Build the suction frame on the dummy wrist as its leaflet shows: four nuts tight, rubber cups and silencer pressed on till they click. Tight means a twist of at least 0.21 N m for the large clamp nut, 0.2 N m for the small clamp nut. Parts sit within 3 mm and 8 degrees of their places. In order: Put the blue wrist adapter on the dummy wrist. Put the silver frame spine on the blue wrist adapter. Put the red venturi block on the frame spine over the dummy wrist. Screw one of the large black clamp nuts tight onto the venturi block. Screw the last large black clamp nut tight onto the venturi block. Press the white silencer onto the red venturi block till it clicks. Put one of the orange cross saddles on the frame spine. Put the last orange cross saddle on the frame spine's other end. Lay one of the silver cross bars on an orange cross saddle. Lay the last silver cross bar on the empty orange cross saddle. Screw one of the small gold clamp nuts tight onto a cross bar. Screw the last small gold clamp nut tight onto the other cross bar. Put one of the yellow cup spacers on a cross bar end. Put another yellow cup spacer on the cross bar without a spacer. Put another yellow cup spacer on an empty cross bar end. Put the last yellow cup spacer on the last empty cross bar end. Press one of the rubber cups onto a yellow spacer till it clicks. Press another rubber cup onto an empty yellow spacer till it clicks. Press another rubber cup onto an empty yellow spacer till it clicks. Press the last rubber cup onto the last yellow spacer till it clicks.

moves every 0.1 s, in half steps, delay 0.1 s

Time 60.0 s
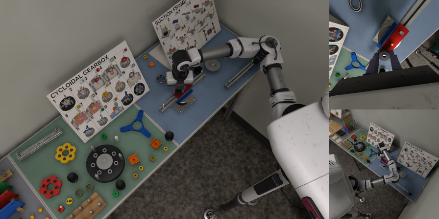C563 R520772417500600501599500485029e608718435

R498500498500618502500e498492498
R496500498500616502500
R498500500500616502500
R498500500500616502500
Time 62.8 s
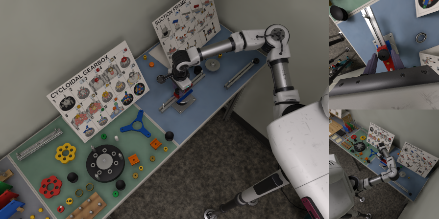C563 R520773417500600500444500583038e608700431

R500500500502430500500
R500500500500398498500
R500500500500386498500
R500500500500384500500
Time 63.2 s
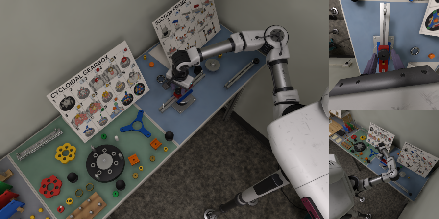C563 R520772417500600501406500534038e608704432

R500500500500382500500
R500500500500382500500
R500500500500384500500e499528506
R500500500500384498500
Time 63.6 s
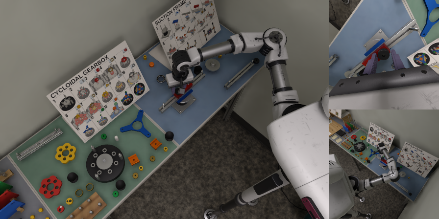C563 R520772417500600500417500444038e608709433

R500500500500384498500
R500500500500384500500
R500500500500384500500
R500500500500384500500
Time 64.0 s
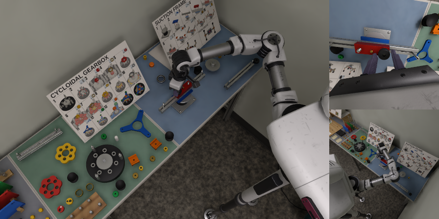C563 R520772417500600501475501403038e608713434

R498500500500384500500
R500500500500384500500
R500500500500382498500
R500500500500382498500
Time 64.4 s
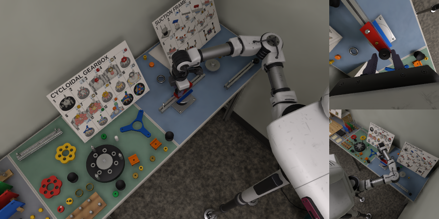C563 R520772417500600501555500416038e608716435

R500500500500384500500
R500500500500384500500e498520502
R500500500500384500500
R500500500500384500500
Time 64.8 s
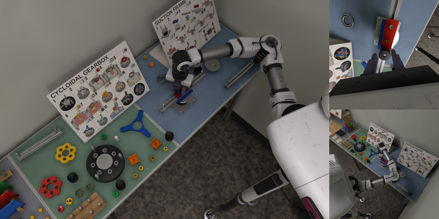C563 R520772417500600500599500484038e608720435

R500500500500384498500
R500500500500384498500
R500500500500384500500
R500500500500384500500
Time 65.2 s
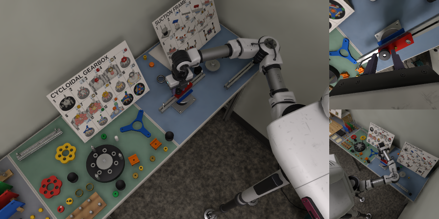C563 R520772417500600500578500562038e608722435

R500498500500382500500
R500500500500408500500
R500500500500452500500
hold
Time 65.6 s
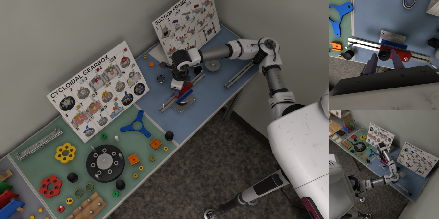C563 R520772417500600500527500596038e608723435

hold
R500500500502502500461
hold
R500500500500500500500
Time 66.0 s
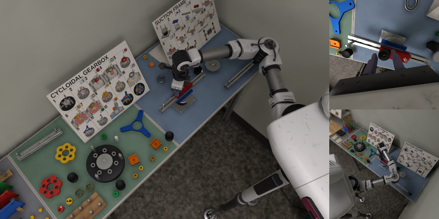C563 R520772417500600501527499596038e607722435

hold
hold
hold
hold
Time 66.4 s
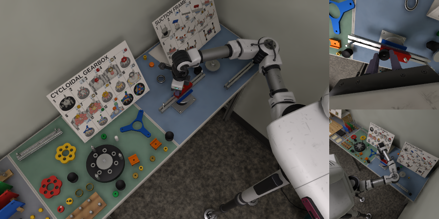C563 R520772417500600501526499596029e607723435

hold
R500500500500526500500
R500502500500570500500e500500500
R500502500500602500500
R500502500500614500500
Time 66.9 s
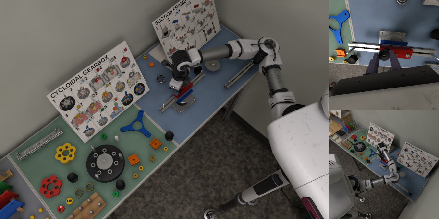C563 R520772417500600501563499577029e607722435

R500502500500616500500
R500502498500616502500
R500502498500616502500
R498502498500616502500e502494500
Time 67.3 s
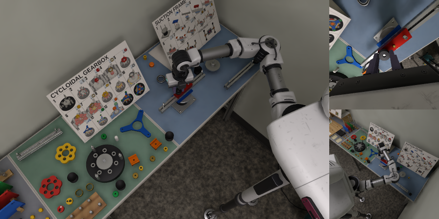C563 R520772417500600501600500506029e608719435

R498502498500618502500
R498502498500618502500
R496502498500616502500
R496502500500616502500
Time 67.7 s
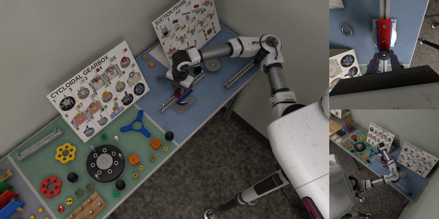C563 R521772417501600500571500430029e608717435

R496502500500616504500
R496502500502616504500e500490498
R496502500502616502500
R496502500502618502500
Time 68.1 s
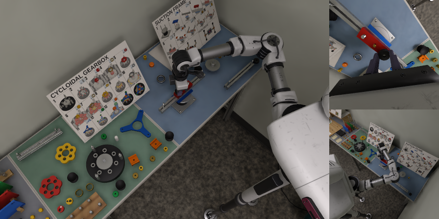C563 R521772417501600500496500400029e608714434

R494502501502618502500
R494502503502616502500
R496502502502616502500
R496502502502616502500
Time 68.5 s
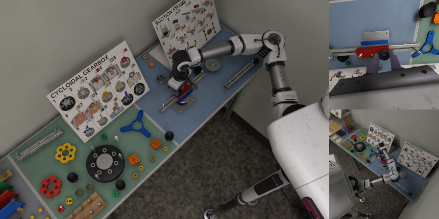C563 R520772417500600500424500436028e608710433

R496502502502618502500
R496502502502618502500e500482496
R496502502502616502500
R497502504500616502500
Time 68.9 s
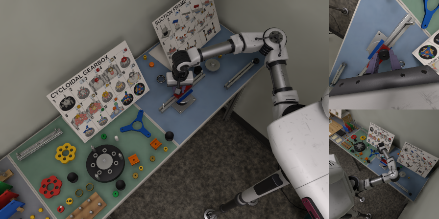C563 R520772417500600500403500523028e608706433

R498502504500616502500
R498502504502618502500
R498502502502592500500
R498502502502548500500
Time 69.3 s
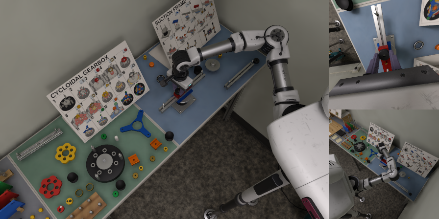C563 R520772417500600500439500579028e608701431

hold
hold
hold
R500502502500500500510
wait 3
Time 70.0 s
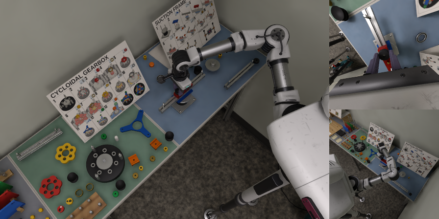C563 R520772417500600500444500583028e608700431

hold
hold
R500500500502474500500
R500500500500430500500
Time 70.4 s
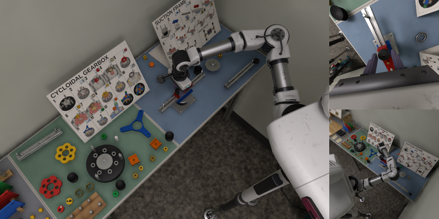C563 R520773417500600501439500579038e608700431

R500500500500396500500
R500500500500384500500
R500500500500384500500e501530508
R500498500500384500500
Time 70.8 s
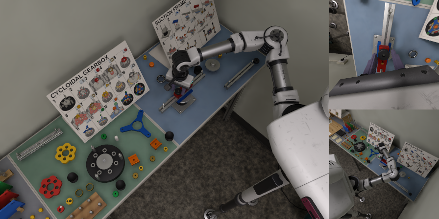C563 R520773417500600501403500524038e608706432

R500500500500384500500
R500500500500384500500
R500500500500384498500
R500500500500382498500
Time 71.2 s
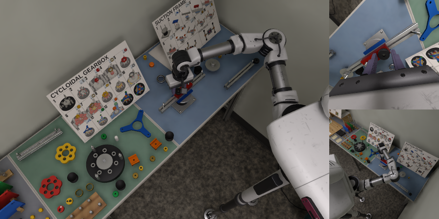C563 R520772417500600500417500445038e608710434

R498500500500382500500
R498500500500384500500
R500500500500384500500
R500500500500384500500
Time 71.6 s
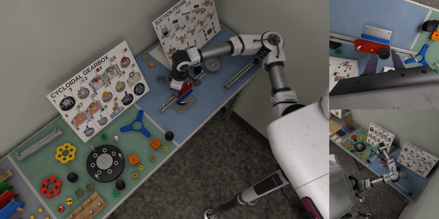C563 R520772417500600500485501401038e608714434

R500500500500384500500
R500500500500384500500
R500500500500382500500e496522502
R500500500500382498500
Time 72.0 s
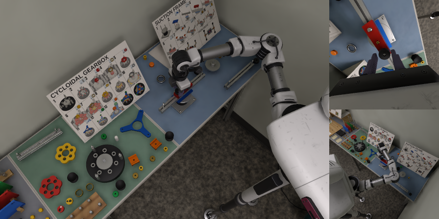C563 R520772417500600501571501430038e608717435

R500500500500384498500
R500500500500384500500
R500500500500384500500
R500500500500384500500
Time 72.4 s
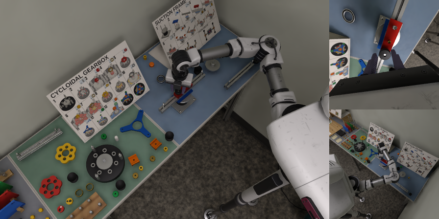C563 R520772417500600500600500495038e608720435

R500500500500384500500
R500500500500384500500
R500500500502382498500
R500500500502382498500
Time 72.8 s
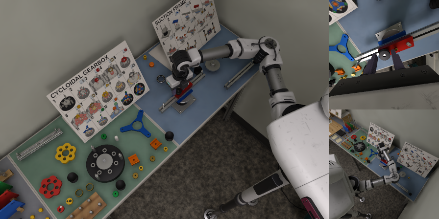C563 R520772417500600500571500571038e607722435

R500500500500408500500
R500500500500454500500
hold
hold
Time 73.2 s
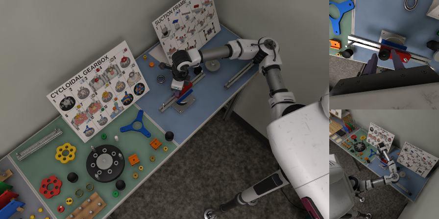C563 R520772417500600501526499597038e607723435

R500500500500500500461
hold
hold
hold
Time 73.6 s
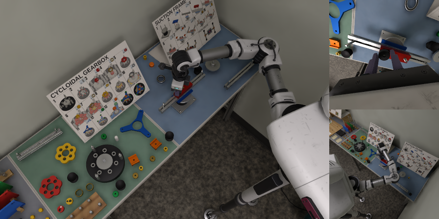C563 R520772417500600501526499597029e607723435

hold
hold
R500500500500524500500
R500500500500570500500e498504500
R500500500500604500500
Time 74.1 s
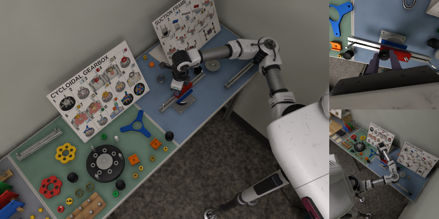C563 R520772417500600501546499589029e607723435

R500500500500614500500
R500500500500616502500
R500500500500616502500
R500500498500616502500
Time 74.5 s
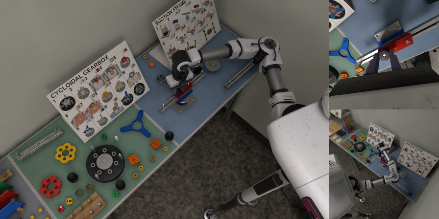C563 R520772417501600501596499527028e607721435

R498500498500616502500
R498500498500618502500
R498500498500618502500
R496500498500616504500
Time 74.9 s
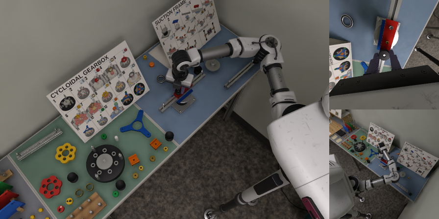C563 R521772417501600500578499438028e608718435

R496500498500616504500e504492500
R496500498502616502500
R496500500502616502500
R494500501502616502500
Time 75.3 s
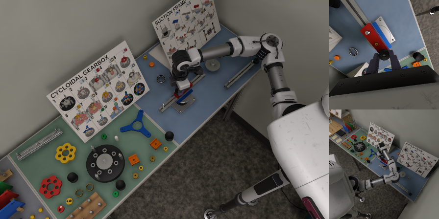C563 R521772417501600500518500402028e608715434

R494500501502618504500
R494500501502618504500
R494500503502616502500e502486498
R494500503502616502500
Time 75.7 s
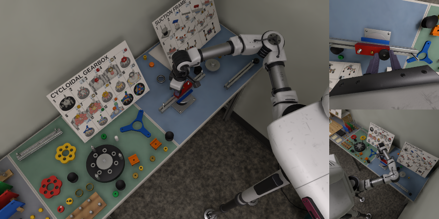C563 R521772417501600500431500427028e608712434

R494500503502618502500
R494500503502618502500
R497500504502616502500
R497500504502616502500
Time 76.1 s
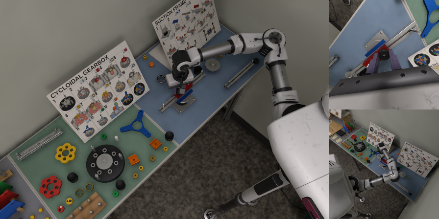C563 R520772416500600500400500492028e608707433

R497502504502616502500e499480494
R498502504502618500500
R498502504502618500500
R498502504502592500500
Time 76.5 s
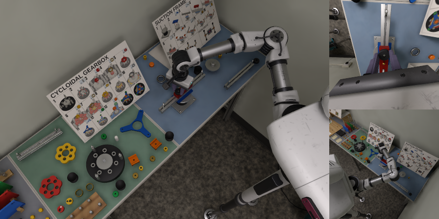C563 R520772417500600500427500569028e608702431

R500502504502548500500
hold
hold
hold
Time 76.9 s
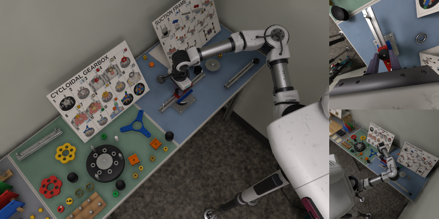C563 R520772417500600500444500583028e608701431

R500500504502500500510
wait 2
R500500504502498500500
hold
R500500500
R500500498500476500500
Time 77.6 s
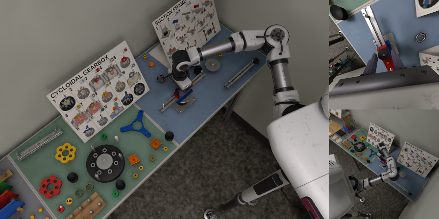C563 R520772417500600500443500582038e608701431

R500500500500434500500
R500500500500400500500
R500500500500388500500
R500500500500388500500
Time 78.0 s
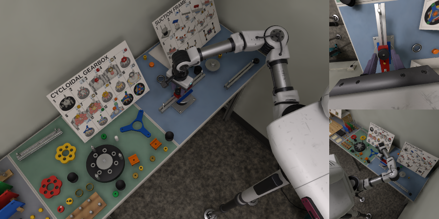C563 R520772417500600500410500545038e608704432

R500500500500388500500e501530508
R500502500500388500500
R500500500500388500500
R500500500502388500500
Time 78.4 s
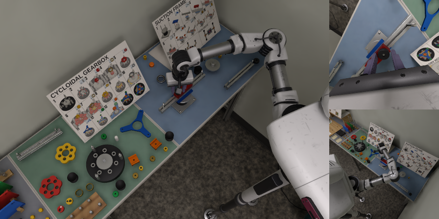C563 R520773417500600500406500467038e608710433

R500500500502388500500
R500500500500388498500
R500500500500386498500
R500500500500386500500
